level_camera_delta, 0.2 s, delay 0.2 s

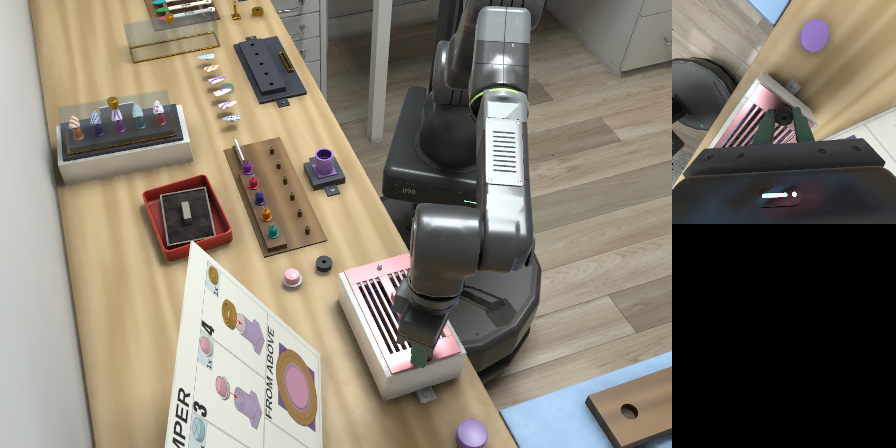R 124 849 541, 0 100 0, -43 0 -90, 25. Camera 932, 1 74 67, 100 -1 0

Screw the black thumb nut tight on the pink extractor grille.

R500501500500546499487
